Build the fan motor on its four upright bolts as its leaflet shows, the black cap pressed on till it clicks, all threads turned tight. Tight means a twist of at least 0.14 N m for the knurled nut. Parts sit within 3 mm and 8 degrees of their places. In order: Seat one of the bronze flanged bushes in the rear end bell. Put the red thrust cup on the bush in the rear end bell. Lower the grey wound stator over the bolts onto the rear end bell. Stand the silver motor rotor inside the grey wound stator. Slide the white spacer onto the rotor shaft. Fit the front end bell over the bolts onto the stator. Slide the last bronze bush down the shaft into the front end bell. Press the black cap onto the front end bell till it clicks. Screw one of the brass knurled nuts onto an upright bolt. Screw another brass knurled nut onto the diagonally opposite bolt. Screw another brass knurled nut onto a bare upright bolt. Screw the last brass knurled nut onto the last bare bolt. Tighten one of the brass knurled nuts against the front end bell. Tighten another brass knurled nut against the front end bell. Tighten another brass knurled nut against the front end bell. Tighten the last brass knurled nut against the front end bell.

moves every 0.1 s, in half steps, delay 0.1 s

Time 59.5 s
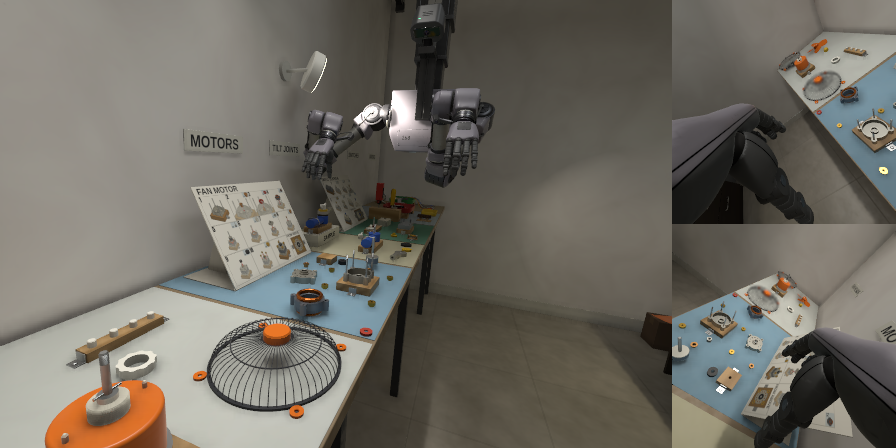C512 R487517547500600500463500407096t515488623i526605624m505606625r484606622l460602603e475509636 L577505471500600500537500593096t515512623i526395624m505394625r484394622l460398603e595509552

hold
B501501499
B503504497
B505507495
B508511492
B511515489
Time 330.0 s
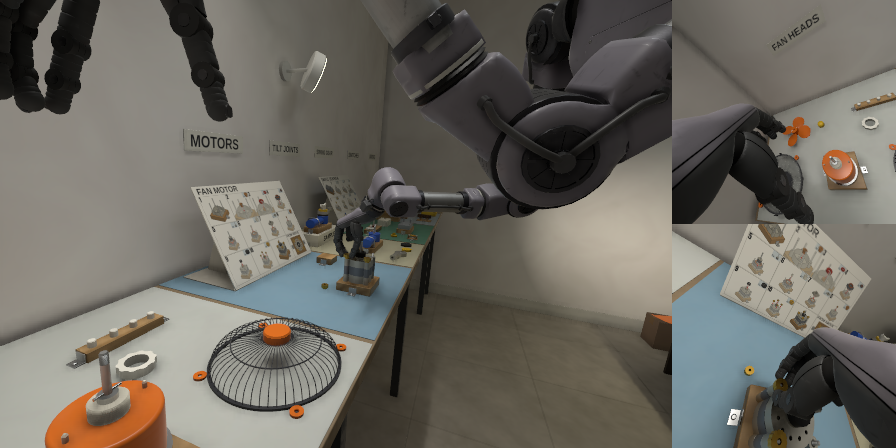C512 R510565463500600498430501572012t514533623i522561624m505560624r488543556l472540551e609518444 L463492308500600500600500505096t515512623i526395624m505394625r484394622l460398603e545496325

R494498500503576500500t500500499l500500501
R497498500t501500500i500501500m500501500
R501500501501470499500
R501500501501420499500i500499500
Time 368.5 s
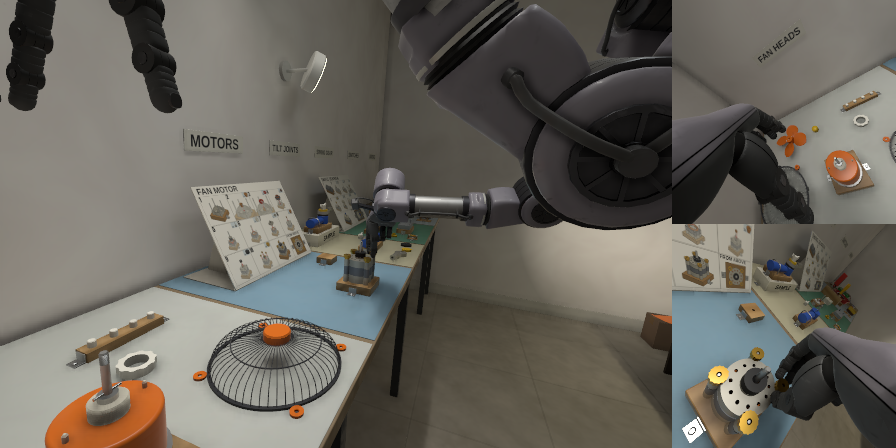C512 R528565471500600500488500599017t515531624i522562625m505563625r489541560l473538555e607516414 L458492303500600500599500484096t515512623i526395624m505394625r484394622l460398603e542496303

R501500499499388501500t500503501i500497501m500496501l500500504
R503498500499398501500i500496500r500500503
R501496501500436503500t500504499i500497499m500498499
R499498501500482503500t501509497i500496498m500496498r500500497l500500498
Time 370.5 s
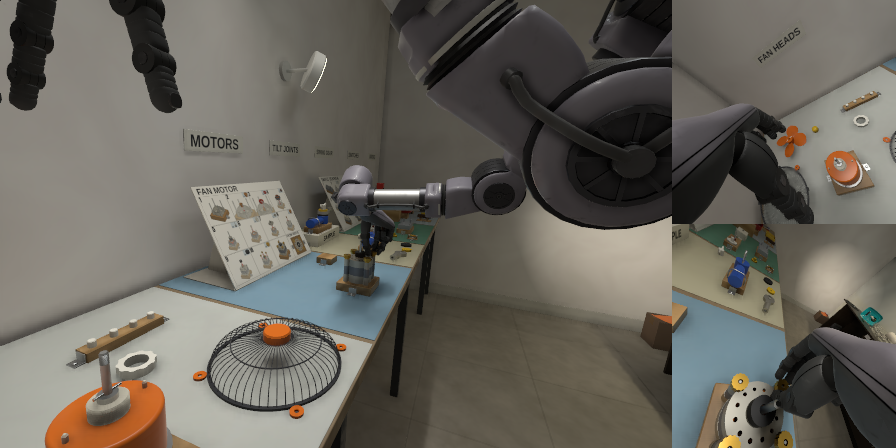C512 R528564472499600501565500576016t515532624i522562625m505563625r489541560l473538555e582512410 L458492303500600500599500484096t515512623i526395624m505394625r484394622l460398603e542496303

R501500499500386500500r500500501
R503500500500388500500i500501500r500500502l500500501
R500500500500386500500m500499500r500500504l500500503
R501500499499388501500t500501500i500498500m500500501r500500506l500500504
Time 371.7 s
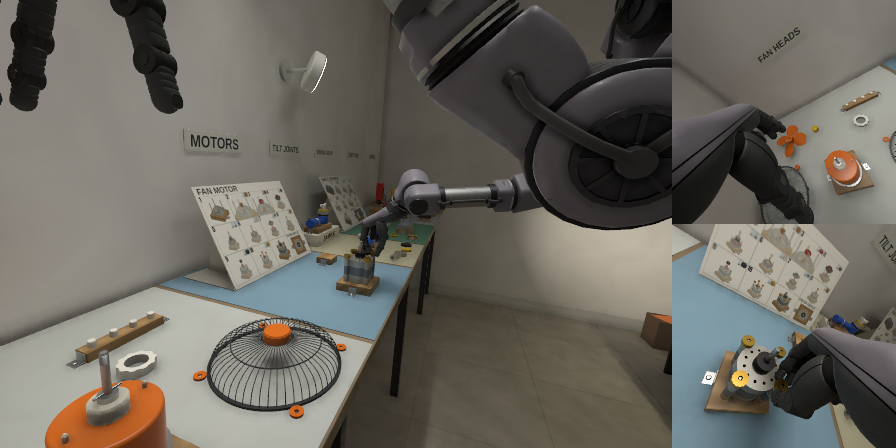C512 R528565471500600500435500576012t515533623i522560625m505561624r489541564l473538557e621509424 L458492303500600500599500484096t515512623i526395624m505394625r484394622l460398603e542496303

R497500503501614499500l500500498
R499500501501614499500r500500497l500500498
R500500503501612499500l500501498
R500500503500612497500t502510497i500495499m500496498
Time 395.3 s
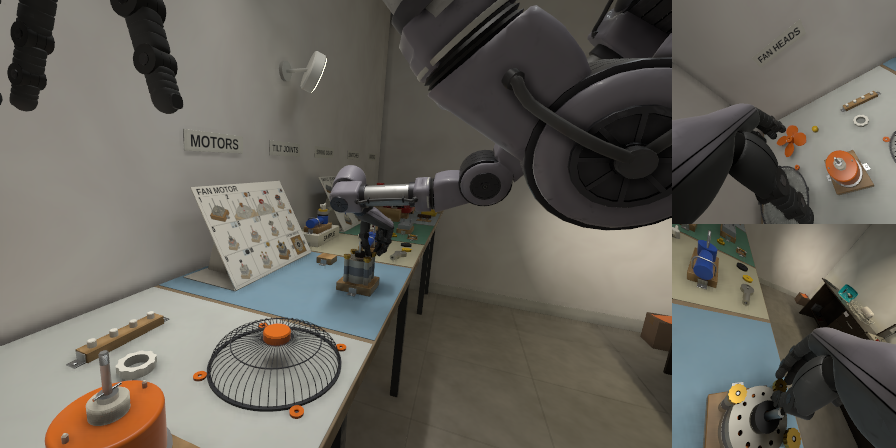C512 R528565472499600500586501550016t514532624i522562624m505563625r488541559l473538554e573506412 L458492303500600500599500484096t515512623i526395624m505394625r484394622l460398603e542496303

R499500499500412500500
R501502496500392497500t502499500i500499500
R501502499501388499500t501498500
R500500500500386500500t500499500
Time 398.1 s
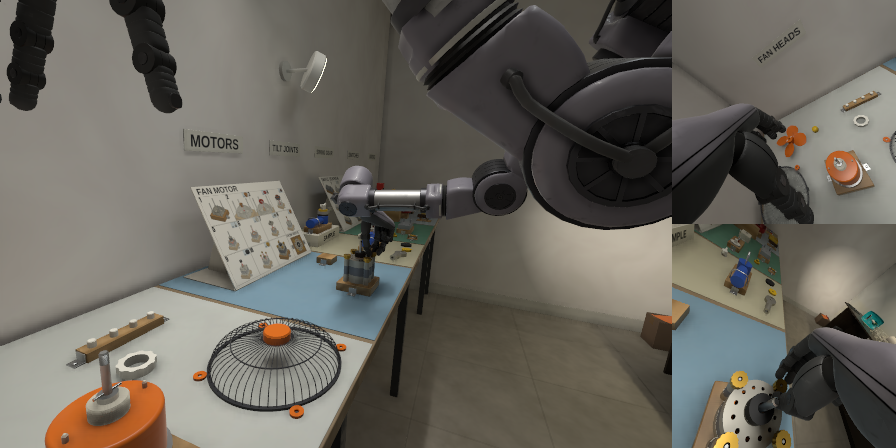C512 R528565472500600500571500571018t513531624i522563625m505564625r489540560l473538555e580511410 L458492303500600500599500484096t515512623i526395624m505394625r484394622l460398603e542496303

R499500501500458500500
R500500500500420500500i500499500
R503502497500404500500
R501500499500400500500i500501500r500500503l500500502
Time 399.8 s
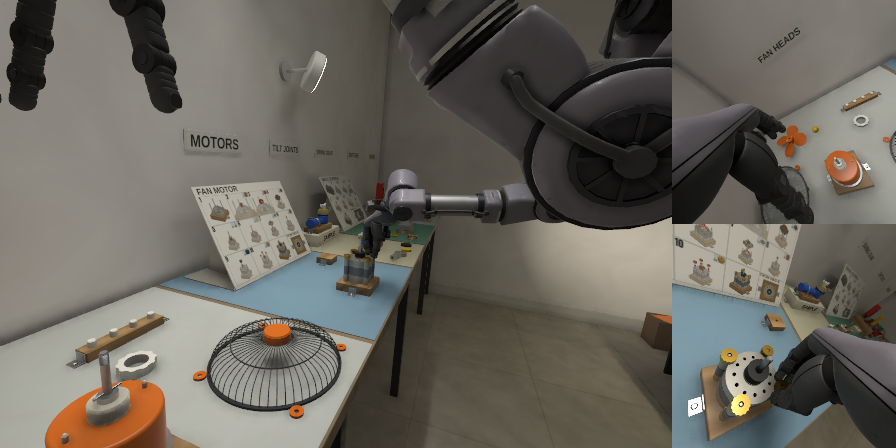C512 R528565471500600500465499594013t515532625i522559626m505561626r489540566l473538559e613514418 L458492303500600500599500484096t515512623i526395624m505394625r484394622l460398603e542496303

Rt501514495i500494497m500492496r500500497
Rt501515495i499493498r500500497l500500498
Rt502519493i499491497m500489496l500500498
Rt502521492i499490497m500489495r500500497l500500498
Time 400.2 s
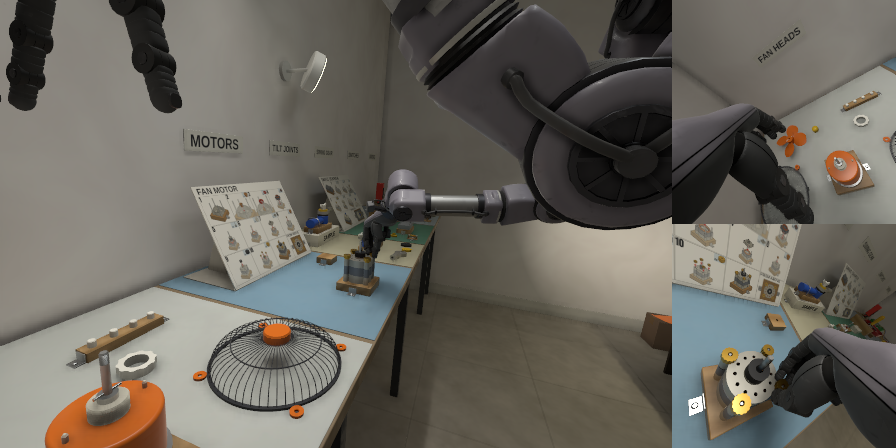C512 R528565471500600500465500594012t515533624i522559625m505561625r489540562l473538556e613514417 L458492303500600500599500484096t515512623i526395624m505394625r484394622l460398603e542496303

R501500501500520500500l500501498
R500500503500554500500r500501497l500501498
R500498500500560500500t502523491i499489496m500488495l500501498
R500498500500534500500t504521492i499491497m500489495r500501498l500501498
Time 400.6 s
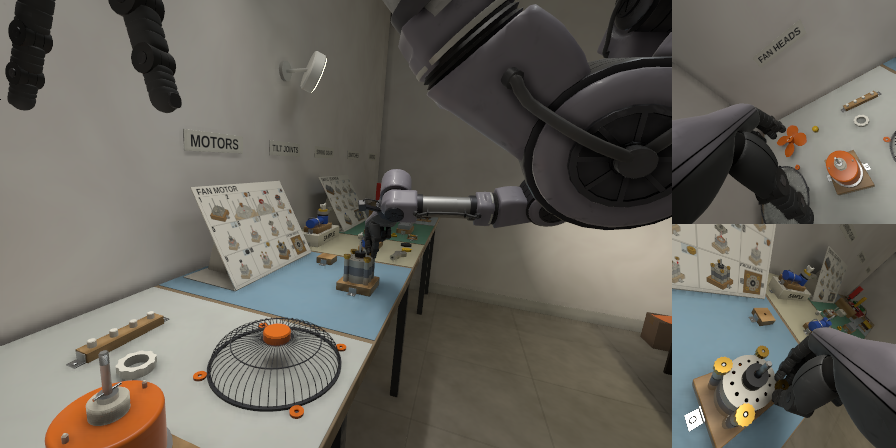C512 R528565471500600500483500599011t514534624i521558625m505560625r489540559l473539553e608515415 L458492303500600500599500484096t515512623i526395624m505394625r484394622l460398603e542496303

Rr500501498
Rt506522491i499490496m500486494l500501499
Rt506525490i499489495m500485493r500501499
R503500500500508500500t506524490
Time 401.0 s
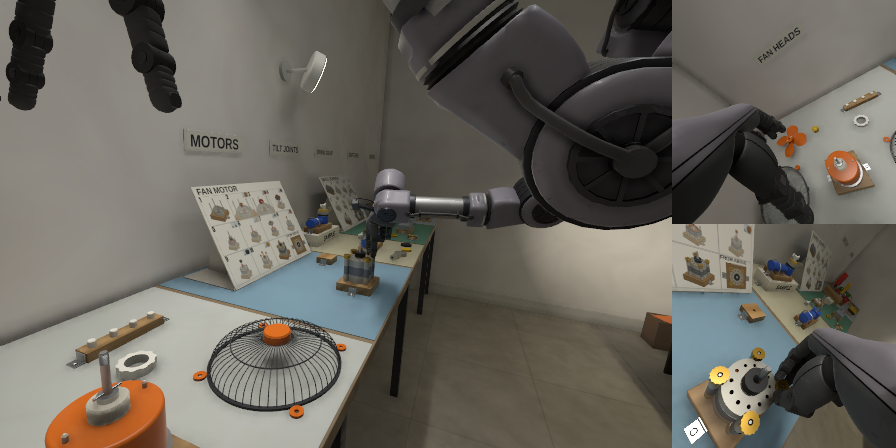C512 R527565471499600500498500600011t513534624i521558625m505561625r488542556l472540551e604516413 L458492303500600500599500484096t515512623i526395624m505394625r484394622l460398603e542496303

R501500501500526500500t506525490r500501500
R501500501500528500500t506526489i499489496
R503498500501516499500t507527489
Rm500484492
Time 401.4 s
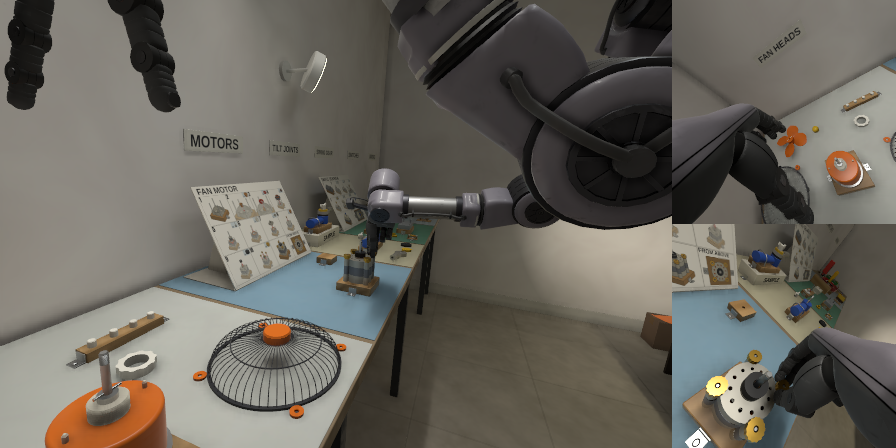C512 R527565471499600500512500599010t512534624i521557624m505561625r488543556l472540551e600516412 L458492303500600500599500484096t515512623i526395624m505394625r484394622l460398603e542496303

hold
Rt508525490m500485493
Rt504513496i500494498m500492497
Rt499500500i500499500m500499500
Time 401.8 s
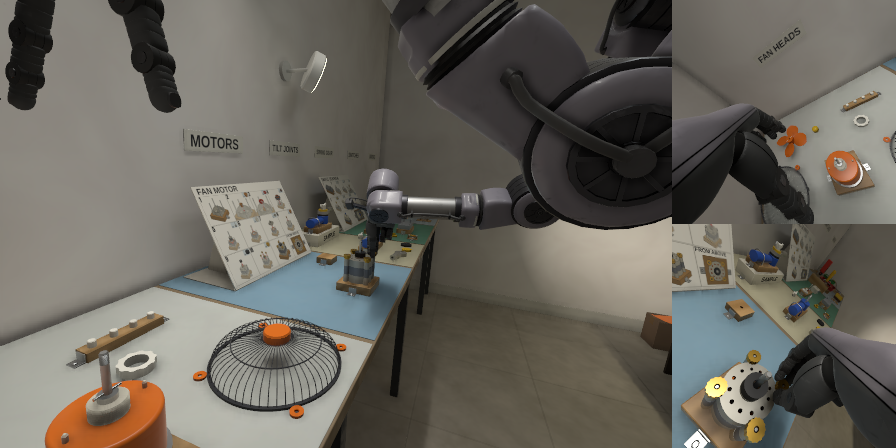C512 R527565471500600501513499599010t513534624i521558625m505561625r488543556l472540551e599516411 L458492303500600500599500484096t515512623i526395624m505394625r484394622l460398603e542496303

Rt499500500i500501500m500501500
R503500500t500500499
Rt501500499i500501499m500501499
Rm500501500
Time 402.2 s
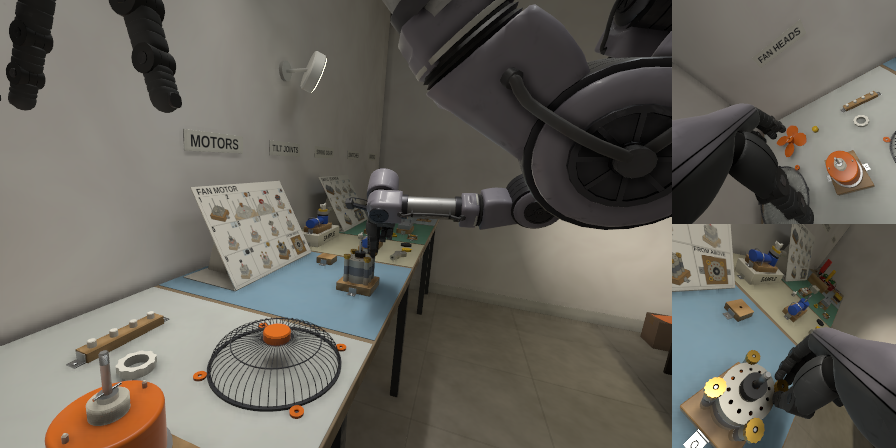C512 R528565471500600501514499599015t512532624i522560625m505563626r488543556l472540551e599516411 L458492303500600500599500484096t515512623i526395624m505394625r484394622l460398603e542496303

Rt500497500i500504500m500504500
Rt500496500m500503500
R500500500499486501500t500497500i500503500m500501500
R500500500499460501500t501499500r500498504l500499503
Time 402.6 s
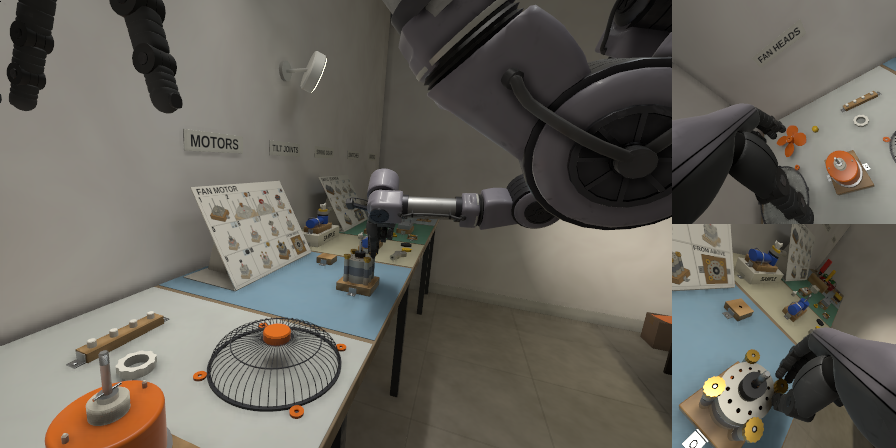C512 R528565471500600501514499599020t513529624i522563625m505566625r488543556l472540551e600516411 L458492303500600500599500484096t515512623i526395624m505394625r484394622l460398603e542496303

R503500500500440500500i500501500r500499505l501498505
R501500499500436500500t502500501r500499505l501498506
R499498499500450500500r500499505
R499498501500476500500r500499505l500500503
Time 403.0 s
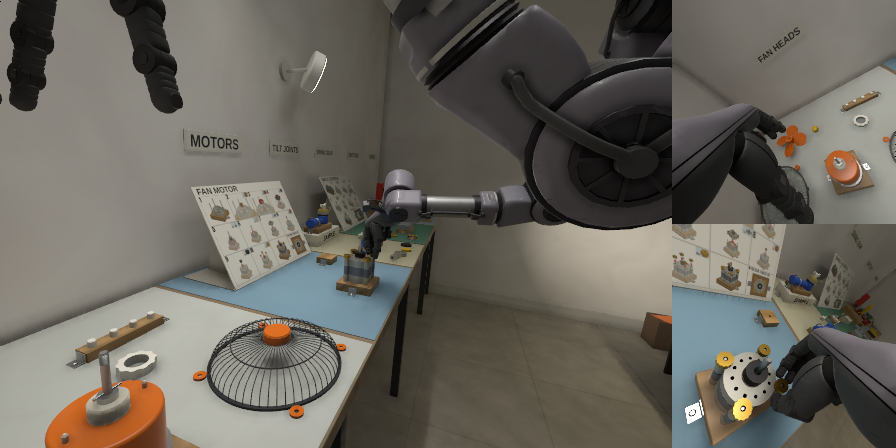C512 R528565471500600501472499596022t514528624i522565625m505565626r488542561l473538557e611515416 L458492303500600500599500484096t515512623i526395624m505394625r484394622l460398603e542496303

R499500499r500499504l500500502
hold
Rt500504500i500498501m500496500
Rt500506500i500497501m500495500
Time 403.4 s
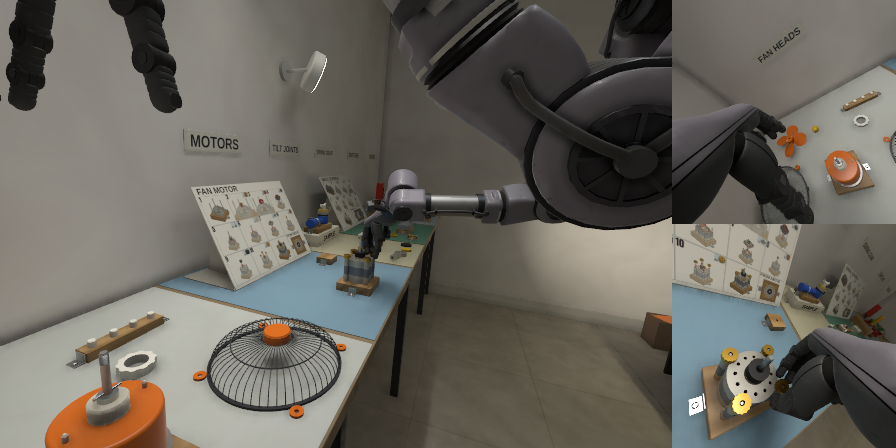C512 R528565471500600501465499594022t515528625i522565625m505565626r489540566l473538559e613514417 L458492303500600500599500484096t515512623i526395624m505394625r484394622l460398603e542496303

Rt500506500i500495500m500494500
Rt500502499i500498499m500499499
Rt501513495i499493497m500493496r500500499l500500499
Rt503525490i499488496m500488494r500500497l500500497
Rt503528488i499487495m500486493
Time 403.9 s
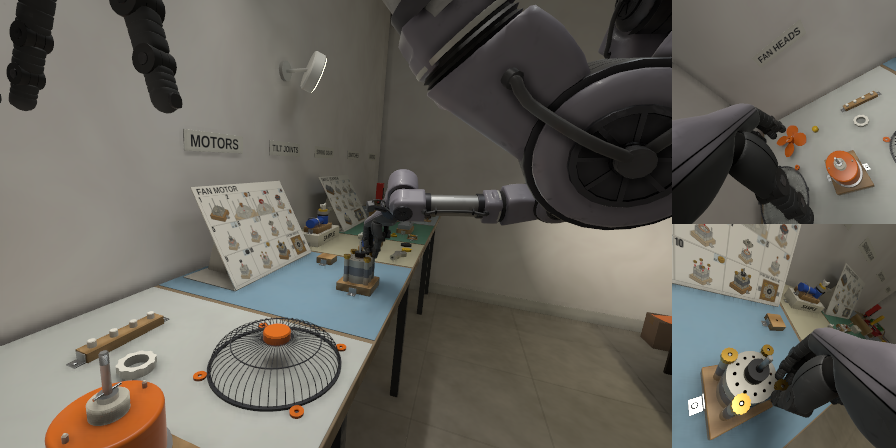C512 R528565471500600500466500594013t515533624i522561625m505562625r489540566l473538559e613514417 L458492303500600500599500484096t515512623i526395624m505394625r484394622l460398603e542496303

Rt504529487i499486495m500485493r500500497
Rm500485493r500500497l500500498
Rt504528488i499487495l500500498
Rt504527488i499488495r500500497l500500498
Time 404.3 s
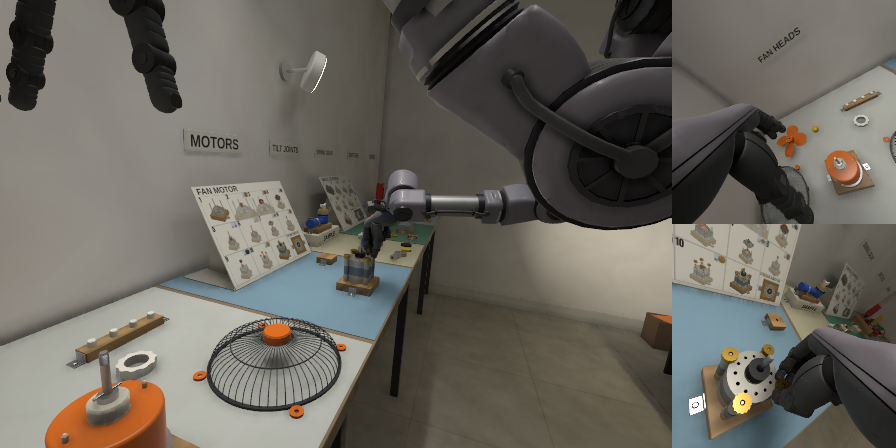C512 R528565471500600500466500594010t515535624i522559625m505561625r489540562l473538556e613514417 L458492303500600500599500484096t515512623i526395624m505394625r484394622l460398603e542496303

Rt503525489m500486494l500501498
Rt503524490i499489496m500487494r500501497l500501498
R500498503500520500500t503523490i499490496l500501498
R500500503500554500500t503523491r500501498l500501498
R499500501500560500500t503524490i499489496r500501499
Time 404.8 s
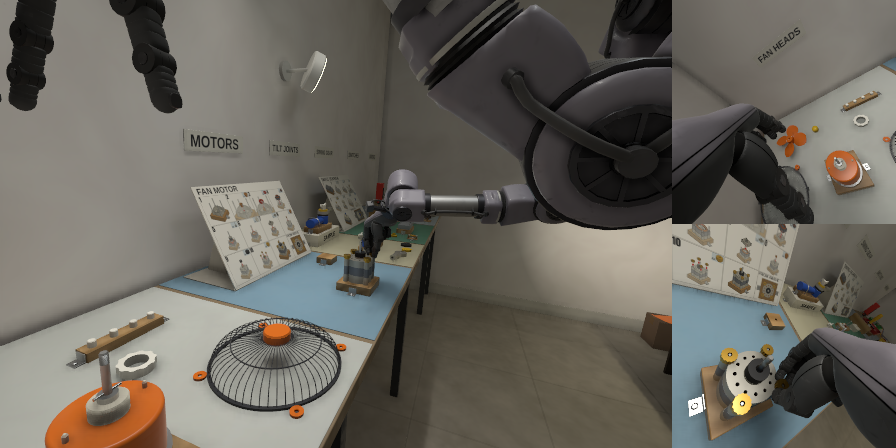C512 R528565471500600500471500596011t515534624i522559625m505561625r488541558l473539553e612515417 L458492303500600500599500484096t515512623i526395624m505394625r484394622l460398603e542496303

R501498501500534500500t505528488i499489496m500485493r500501499l500501499
Rt505524490i499492497m500485493r500501499
Rt505528488i499490496m500484492r500501499
Rt506530486i499488495m500482491
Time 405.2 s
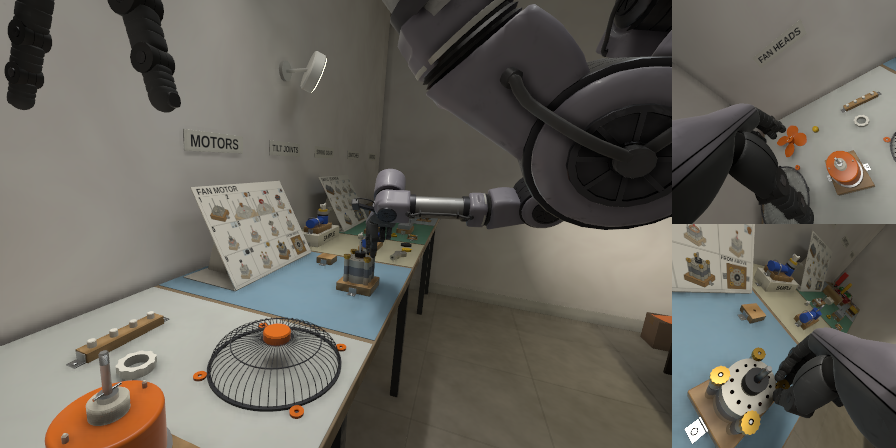C512 R527565471499600500498500600010t514535624i521558624m505562625r488542556l472540551e604516413 L458492303500600500599500484096t515512623i526395624m505394625r484394622l460398603e542496303

R503500503501514499500t506532485
R503500503500538500500t506531485
R504498501500540500500
R504498501500522497500
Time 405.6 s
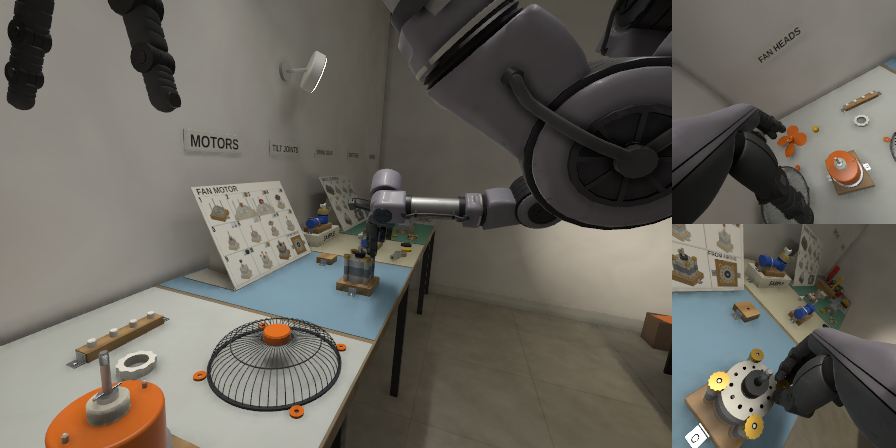C512 R527565471499600501511500599010t513535623i521557624m505562625r488543556l472540551e600516412 L458492303500600500599500484096t515512623i526395624m505394625r484394622l460398603e542496303

hold
Rt509530486i499489496
R504500501500500500500
Rt509529487i499490496m500483492
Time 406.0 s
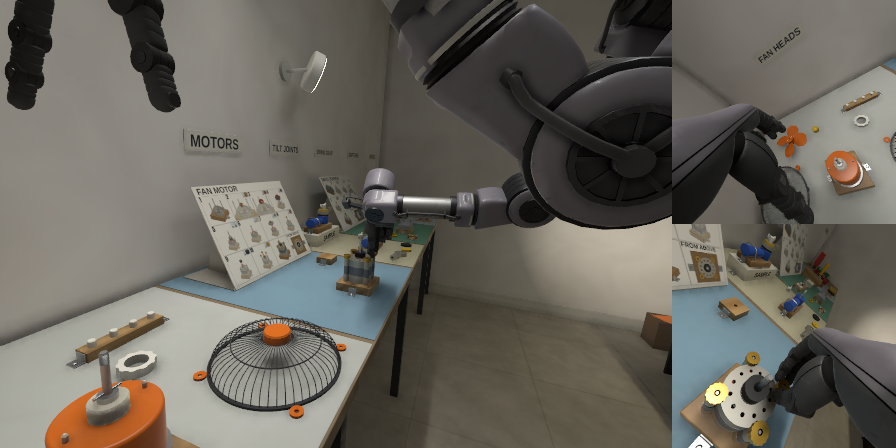C512 R527565471500600501520499598010t512535623i521557624m505562625r488543556l472540551e597516411 L458492303500600500599500484096t515512623i526395624m505394625r484394622l460398603e542496303

Rt508528488m500484492
Rt504515495i500495498m500491496
Rt499500500i500499500m500499500
Ri500501500m500501500
Rt500500499
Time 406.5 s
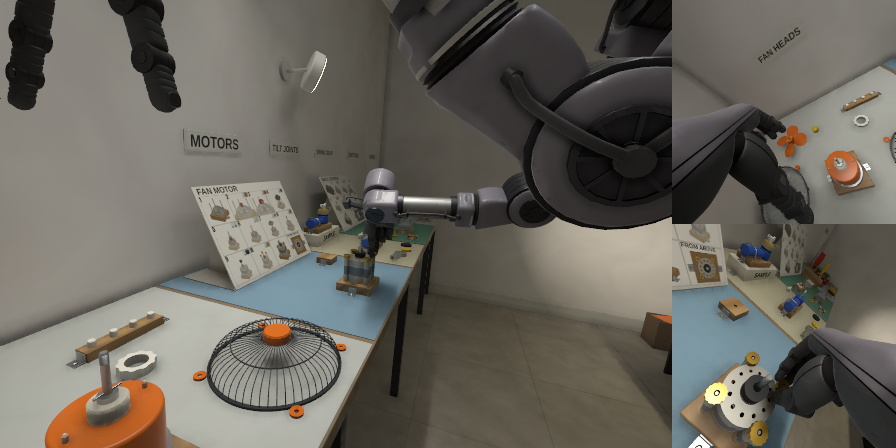C512 R527565472500600501520499598012t512533624i521558624m505562625r488543556l472540551e597516411 L458492303500600500599500484096t515512623i526395624m505394625r484394622l460398603e542496303

Ri500501500m500501500
Rt501500500i500501500m500501500
Rt501496500i500505500m500504500
R501500499t502495500i501507500r500498505l500499504
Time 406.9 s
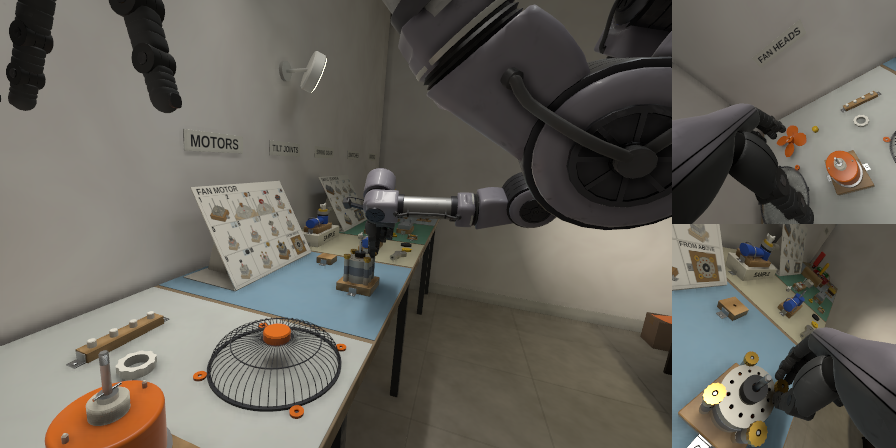C512 R528565472500600501521499598016t512531624i522560625m505563625r488543556l472540551e597516411 L458492303500600500599500484096t515512623i526395624m505394625r484394622l460398603e542496303

Rt502496500m500502500r500497506
Ri500502501r500498508l500499504
Rt501500501r500499506l500499504
Rl500499504
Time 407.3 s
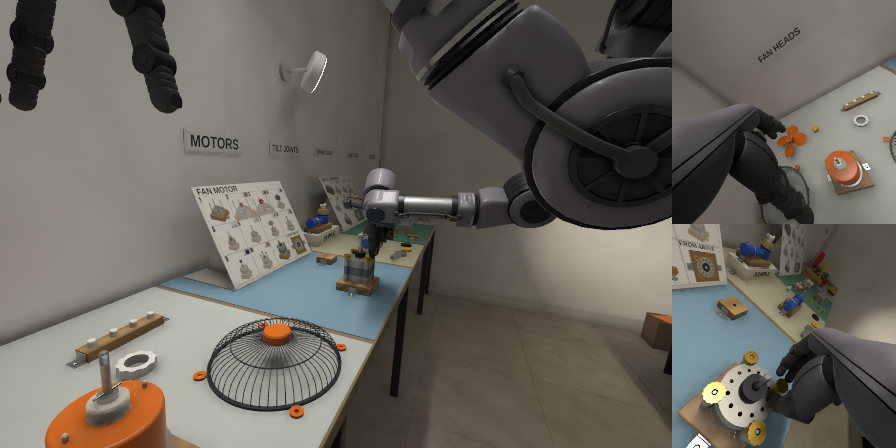C512 R528565471500600501520499598025t514527624i522567625m505566625r489540563l473539555e597516411 L458492303500600500599500484096t515512623i526395624m505394625r484394622l460398603e542496303

hold
Rr500500501l500499502
hold
R500490500
R500472500500498500500
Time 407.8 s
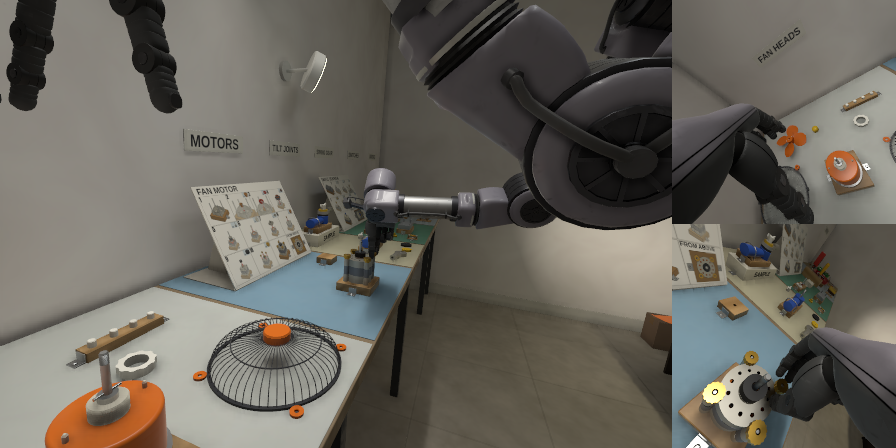C512 R528565471500600500520500598024t515527625i522566626m505566625r489540566l473537559e597516411 L458492303500600500599500484096t515512623i526395624m505394625r484394622l460398603e542496303

R497466500500490500500
R491476498500478500500
R488488495500468500500
R487496494500464500500
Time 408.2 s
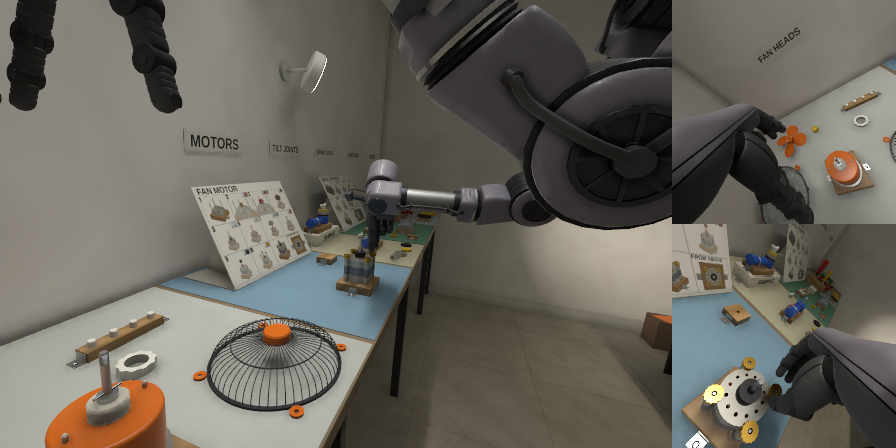C512 R527559471500600501512499599024t515527625i522566626m505566625r489540566l473537559e600516413 L458492303500600500599500484096t515512623i526395624m505394625r484394622l460398603e542496303

R488498495500462500500
R487500494500462500500
R488500495500462500500
R488500495500462500500
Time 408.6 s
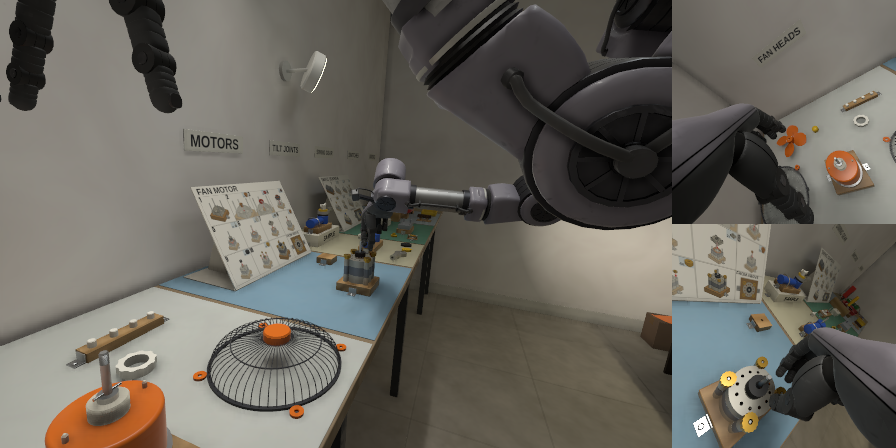C512 R524559470500600501484499599024t515527625i522566626m505566625r489540566l473537559e605515414 L458492303500600500599500484096t515512623i526395624m505394625r484394622l460398603e542496303

R488502495500462500500
R487500494499464501500
R487500494499464501500
R488502495500462500500
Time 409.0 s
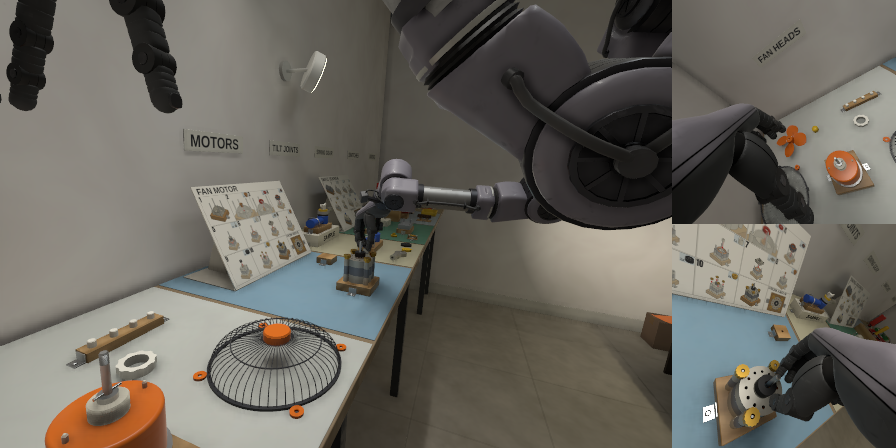C512 R521559469500600500457500590024t515527625i522566626m505566625r489540566l473537559e609514417 L458492303500600500599500484096t515512623i526395624m505394625r484394622l460398603e542496303

R488500495500462500500
R488500495500464500500
R488500495500462500500
R487502494499462501500
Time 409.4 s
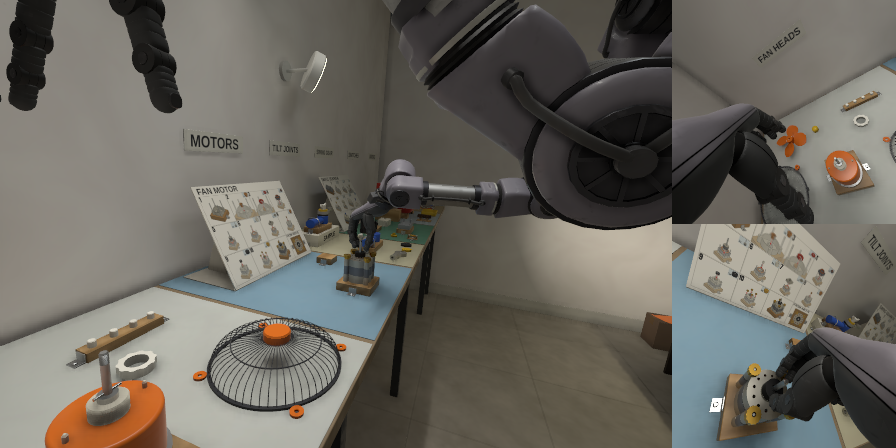C512 R519559467500600501434500575024t515527625i522566626m505566625r489540566l473537559e612512421 L458492303500600500599500484096t515512623i526395624m505394625r484394622l460398603e542496303

R487500494499464501500
R487500496500464500500
R486500495500462500500
R488500495500462500500
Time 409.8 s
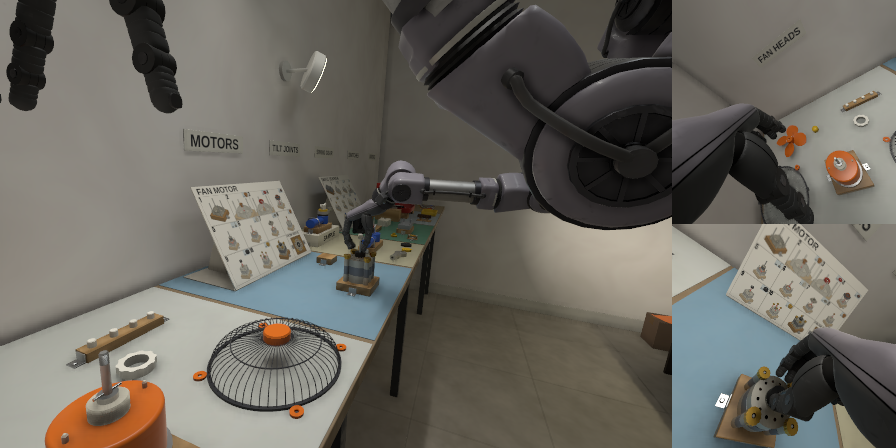C512 R516559466500600501417500556024t515527625i522566626m505566625r489540566l473537559e613510425 L458492303500600500599500484096t515512623i526395624m505394625r484394622l460398603e542496303

R488500495499462501500
R488502495499464501500
R487500494500464500500
R487500494500462500500
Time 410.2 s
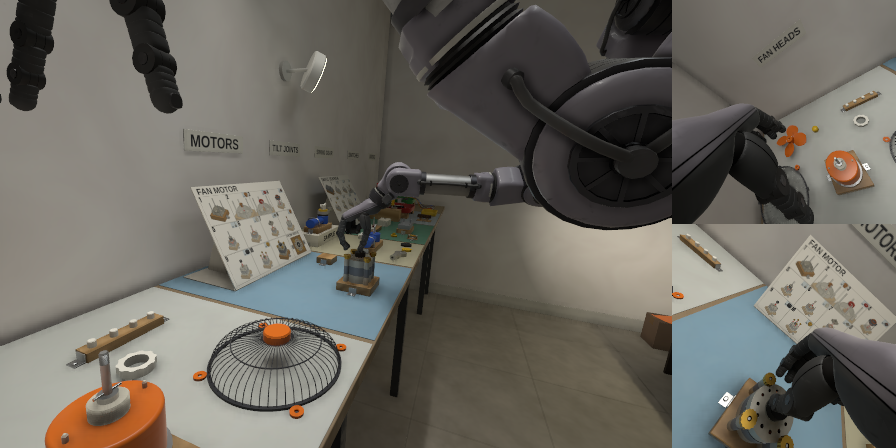C512 R513560465500600500405499530024t515527625i522566626m505566625r489540566l473537559e612507428 L458492303500600500599500484096t515512623i526395624m505394625r484394622l460398603e542496303

R487500494500462500500
R488500495500466500500
R490500496500470500500
R494500497500478500500
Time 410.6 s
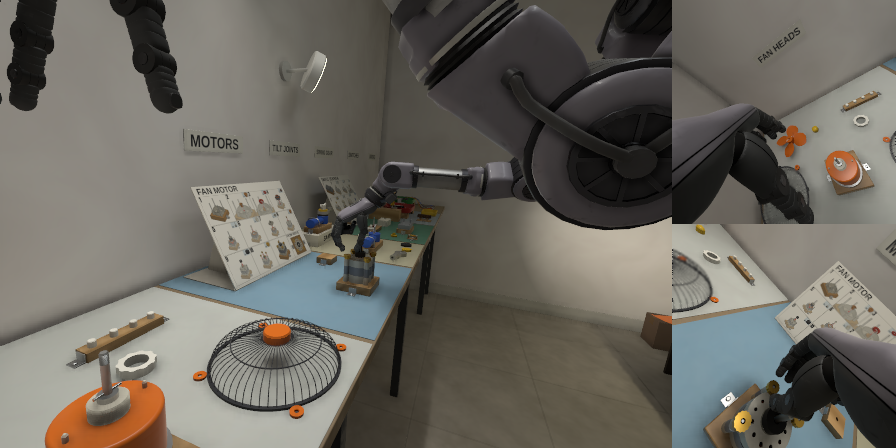C512 R510560464500600501400500500024t515527625i522566626m505566625r489540566l473537559e608505431 L458492303500600500599500484096t515512623i526395624m505394625r484394622l460398603e542496303

R496500499500488500500
hold
hold
hold
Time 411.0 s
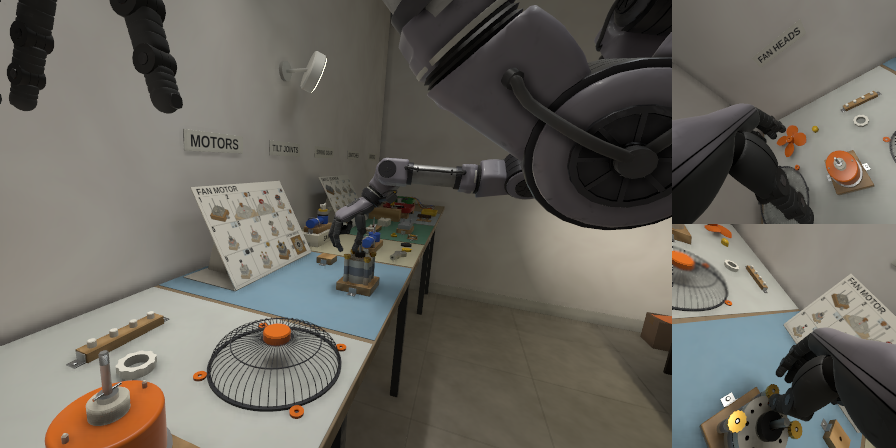C512 R509560463499600501401499489024t515527625i522566626m505566625r489540566l473537559e605504432 L458492303500600500599500484096t515512623i526395624m505394625r484394622l460398603e542496303

hold
hold
R501502499
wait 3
R501510501
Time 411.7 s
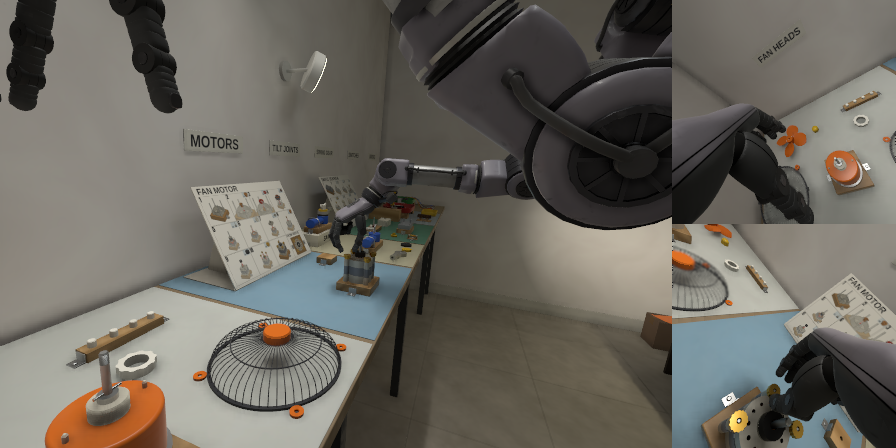C512 R509560463499600501401500489024t515527625i522566626m505566625r489540566l473537559e606504431 L458492303500600500599500484096t515512623i526395624m505394625r484394622l460398603e542496303

R501520501499498499500
R501524499
R500520500
R501512501
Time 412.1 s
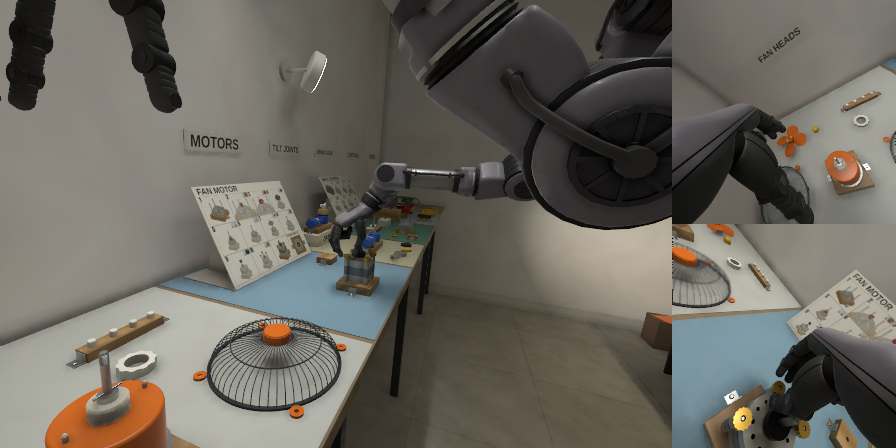C512 R510564463500600500401500488023t515528625i522566626m505566625r489540566l473537559e604505430 L458492303500600500599500484096t515512623i526395624m505394625r484394622l460398603e542496303

hold
hold
Rt499503500i500496500m500496500
Rt499505500i499494500m500495500
Ri499494500m500495500
